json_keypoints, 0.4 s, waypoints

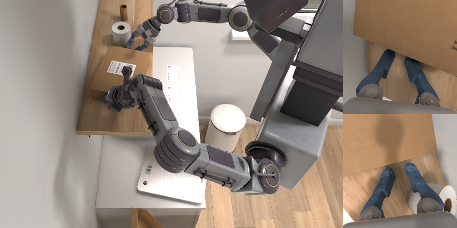R 615 -93 1394, 46 59 -66, 72 19 67, 16. L 549 153 1389, 60 -16 -79, -80 -22 -56, 16. Base. Camera 111 692 2253, 23 -55 -80, -89 -44 5
{"right": {"points": [559.9, -163.9, 1473.5, 601.9, -96.3, 1381.9, 627.8, -89.4, 1405.9]}, "left": {"points": [477.9, 172.3, 1482.8, 535.1, 148.9, 1378.4, 563.9, 156.7, 1398.6]}, "base": [0.0, 0.0, 0.000]}

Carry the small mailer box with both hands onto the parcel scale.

{"right": {"points": [556.4, -149.0, 1469.6, 598.4, -80.9, 1378.4, 624.2, -73.9, 1402.5]}, "left": {"points": [484.3, 158.4, 1483.2, 541.3, 134.8, 1378.7, 570.1, 142.8, 1398.7]}, "base": [0.1, -0.5, 0.000]}
